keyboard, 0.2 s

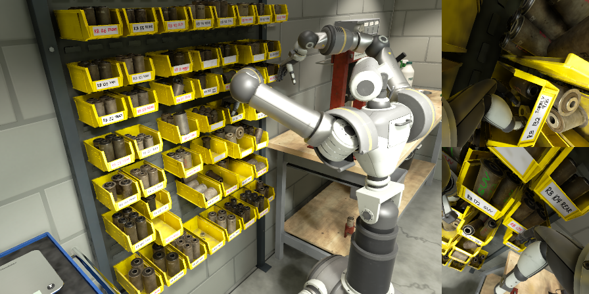R 277 285 1408, 0 100 0, -56 0 83, 81, tips 13 -10 103, 18 89 104, 3 90 105, -11 90 102, -24 88 86. L 11 421 1361, -36 93 -12, 51 9 -85, 15, tips 12 -20 105, 13 -59 105, 5 -36 63, -8 -34 56, -18 -33 50. Camera 1619, -2 39 92, 100 5 0

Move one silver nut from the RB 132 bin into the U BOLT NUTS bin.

L> f3 k1 l1
